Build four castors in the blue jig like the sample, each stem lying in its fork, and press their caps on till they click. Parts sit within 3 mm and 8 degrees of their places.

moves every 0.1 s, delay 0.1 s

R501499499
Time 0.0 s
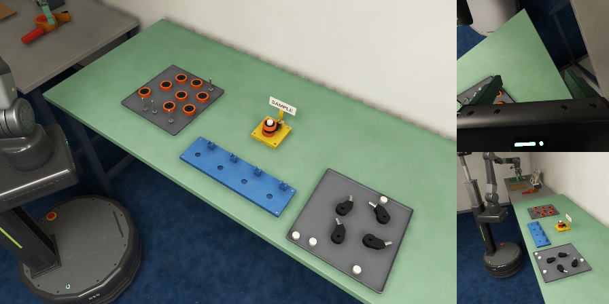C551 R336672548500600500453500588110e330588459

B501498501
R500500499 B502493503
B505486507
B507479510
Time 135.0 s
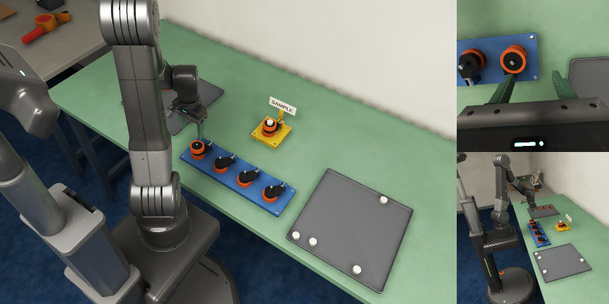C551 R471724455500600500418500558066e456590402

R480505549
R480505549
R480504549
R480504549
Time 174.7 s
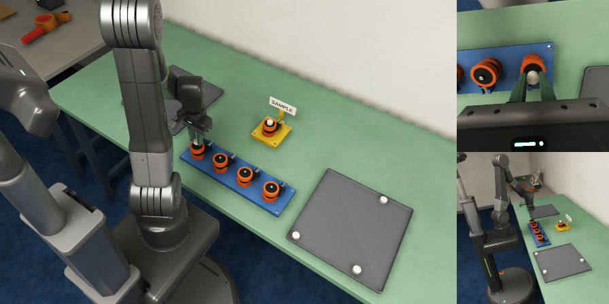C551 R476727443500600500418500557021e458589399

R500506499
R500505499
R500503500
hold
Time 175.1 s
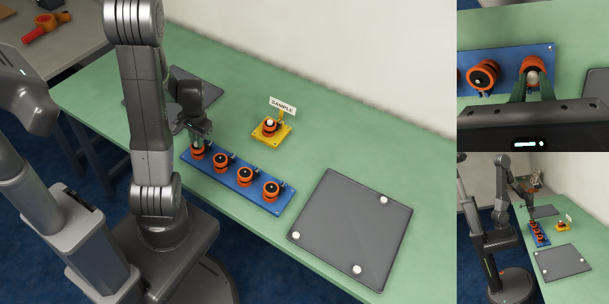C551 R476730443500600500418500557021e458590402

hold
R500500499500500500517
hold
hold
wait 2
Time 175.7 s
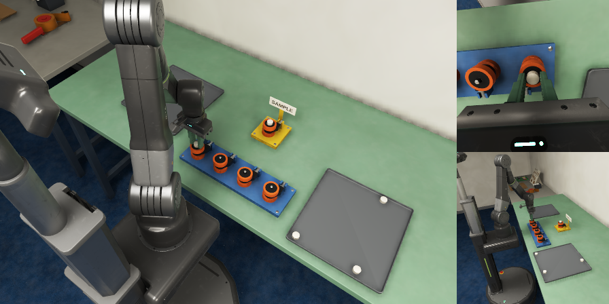C551 R476730443500600500418500557038e458590402

hold
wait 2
R501492500
R502484498
R512482487
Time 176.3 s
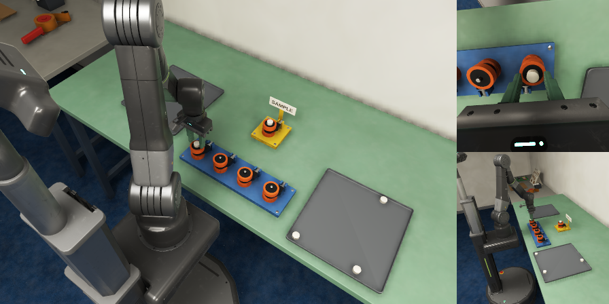C551 R476727442500600500418500557038e458589398

R523485476
R531491469
R535498465
R537503463
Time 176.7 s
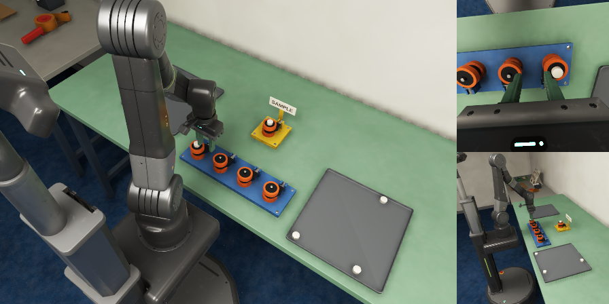C551 R487723432500600500418500557038e460587389

R537504463
R537504463
R537504464
R538505464
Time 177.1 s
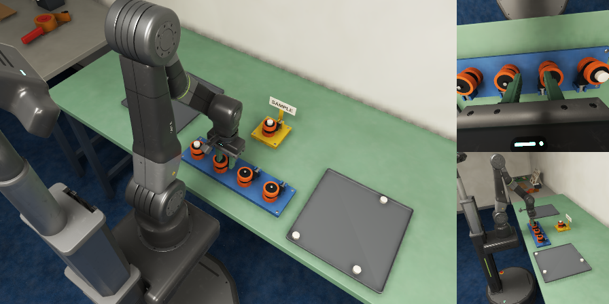C551 R503724416499600501418499557038e465587386

R538505463
R537505463
R537504464
R537504464
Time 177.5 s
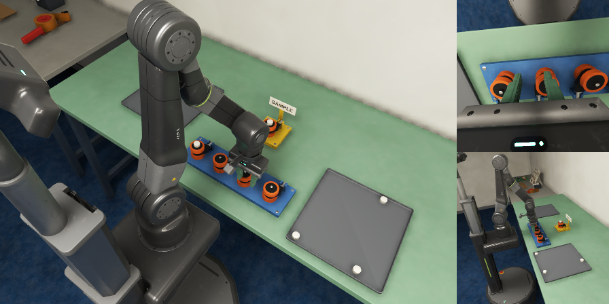C551 R522726398499600501418499557038e477588385

R537504463
R538505463
R537505463
R537506464
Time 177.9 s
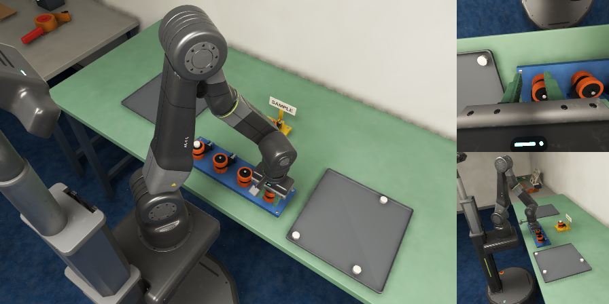C551 R536728384500600501418499558038e486590383

R536507464
R534510467
R529513472
R519515481
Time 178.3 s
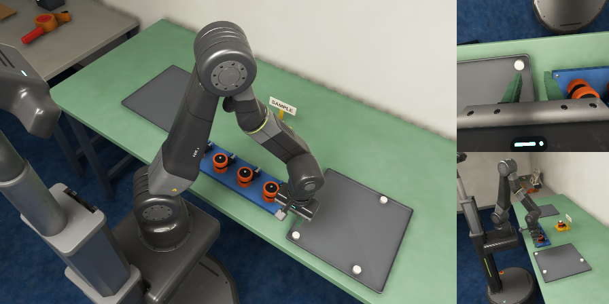C551 R553733368500600501418499558038e504596377

R509513491
R503507497
hold
hold
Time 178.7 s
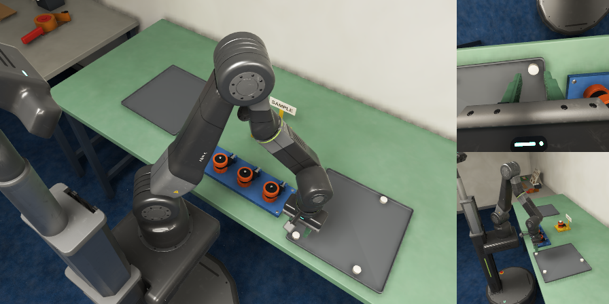C551 R556737365500600500418500557038e509599376

hold
hold
hold
R498499501
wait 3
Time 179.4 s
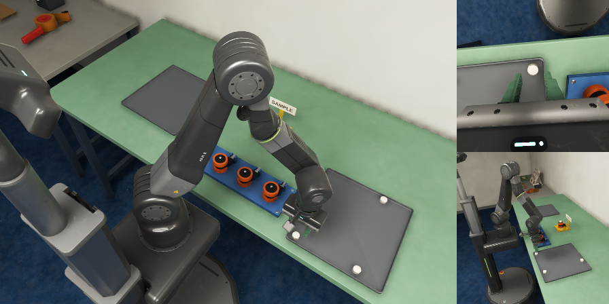C551 R555736366500600500418500557038e508598376

R499505500
R499511500
R500514501
R499515501
R499511500
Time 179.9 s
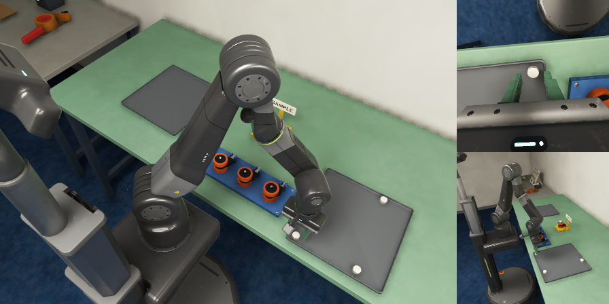C551 R555741366500600500418500557038e512601377

R499506500500500500462
R499503500
hold
R499500500
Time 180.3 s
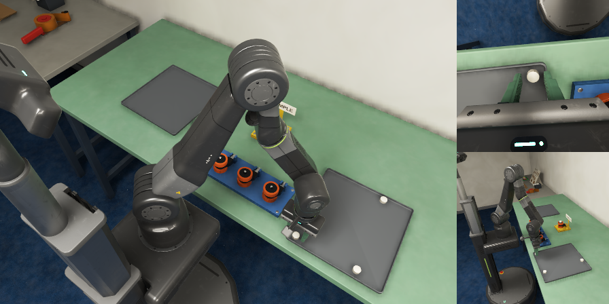C551 R555744366500600500418500557034e516603377

hold
hold
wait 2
R499491500
R498481502
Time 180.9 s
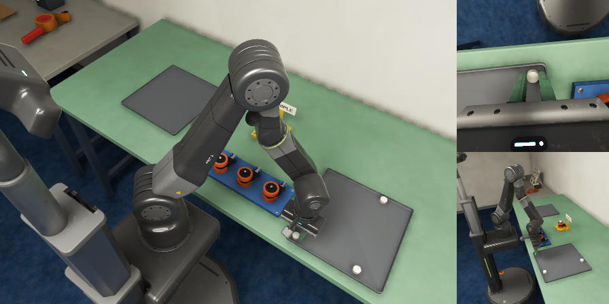C551 R555744366500600500418500557020e516603377

R493472507
R486467514
R476471524
R469479533
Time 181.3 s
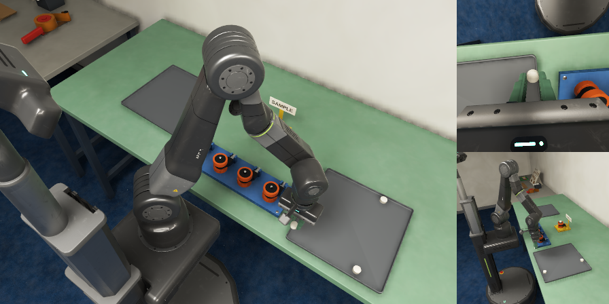C551 R549730372500600500418500557020e499594378

R465486537
R464490538
R464493538
R464494538
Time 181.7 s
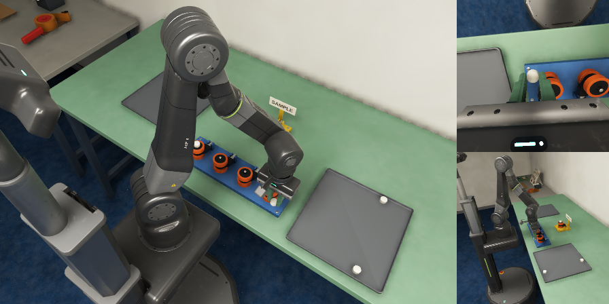C551 R534726388500600499418501557020e484589383

R464493539
R463493539
R463494538
R464494538
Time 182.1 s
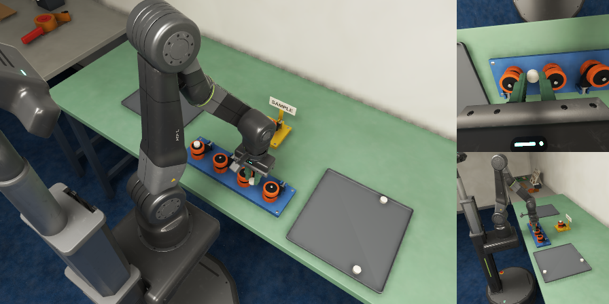C551 R518723405501600499418501557020e471587384

R465494539
R465495539
R466498536
R470501532
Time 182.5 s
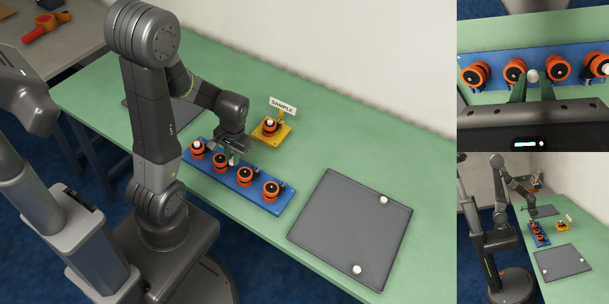C551 R505721419501600499418501557020e465586384

R479506523
R488509514
R495506506
hold
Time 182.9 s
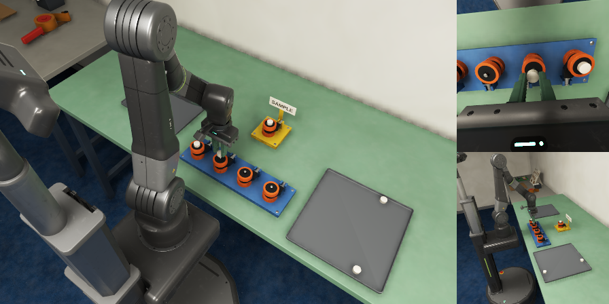C551 R496723428500600500418500557020e464587389

hold
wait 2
R501500500
hold
hold
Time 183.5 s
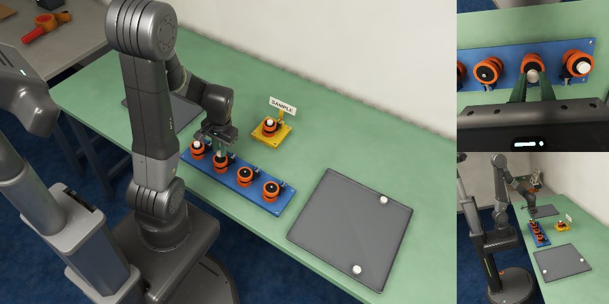C551 R496723428500600500418500557020e464587389

R500500499
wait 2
R500505500
R500509500
R500509500
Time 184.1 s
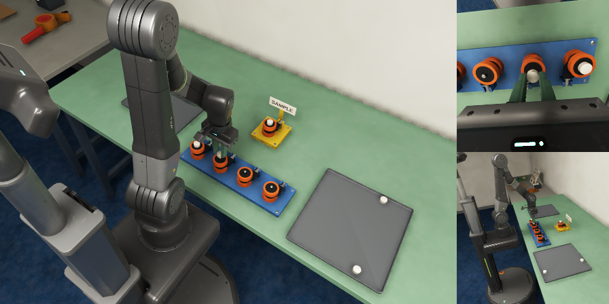C551 R497725428500600500418500557020e465587391

R500507500
R500506500
R500505500
R500503499
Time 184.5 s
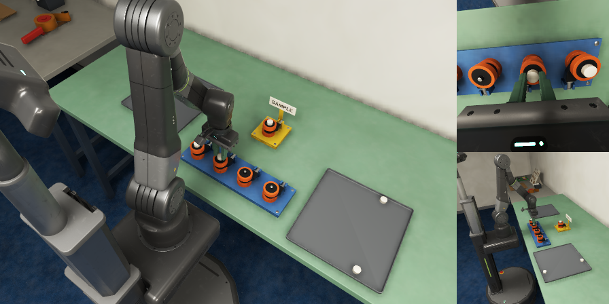C551 R497728428500600500418500557020e466588395

hold
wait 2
R500500500500500500517
hold
hold
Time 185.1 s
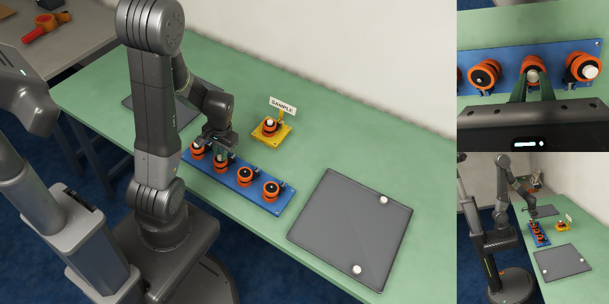C551 R497729428500600500418500557020e467589396

hold
hold
hold
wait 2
R501492498
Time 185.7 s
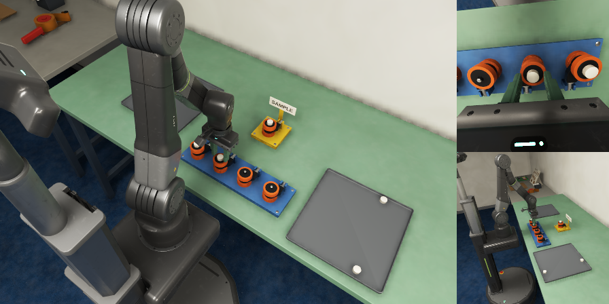C551 R497729428500600500418500557037e467589396

R505484495500500500503
R516484484
R529490473
R537497466
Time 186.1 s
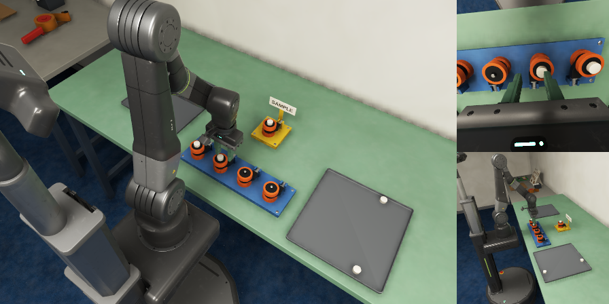C551 R504723422500600500418500557037e466587387

R540501464
R541503463
R541504463
R540505462
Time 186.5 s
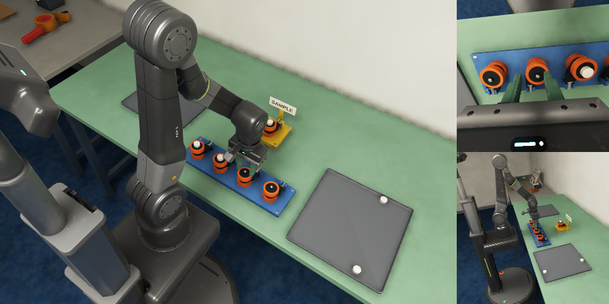C551 R522724406499600501418499557040e475588386

R541505462
R541505463
R541505463
R540505463
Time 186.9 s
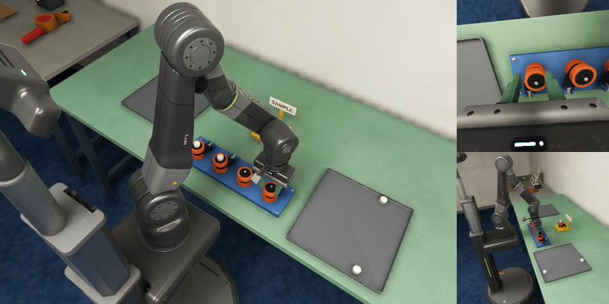C551 R538726392499600501418499557040e485590385

R540505463
R540505463
R540505463
R540505463
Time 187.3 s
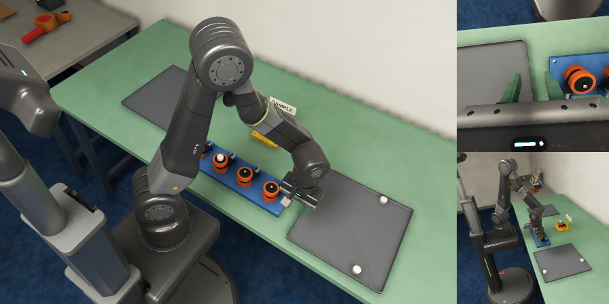C551 R558728374499600501418499557040e502596379

R540504463
R540504463
R540505463
R539505464
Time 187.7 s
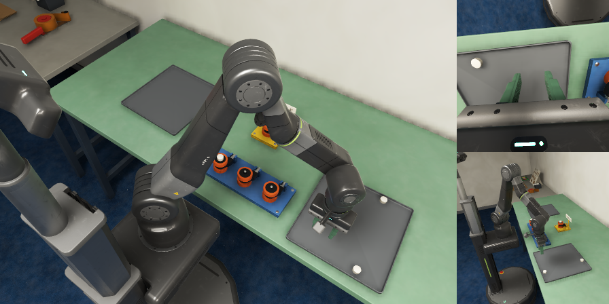C551 R576730357499600500418499557040e516603372

R538505465
R536507467
R532510470
R522511479
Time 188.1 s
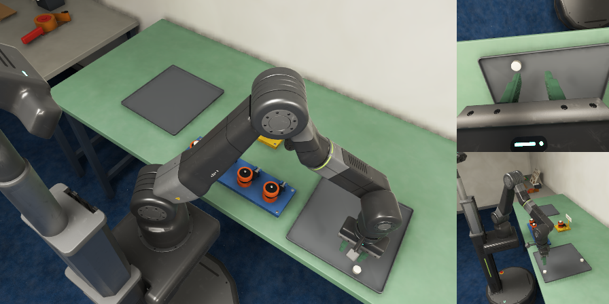C551 R592734343499600500418499557040e528612364

R512511489
R504506496
hold
hold
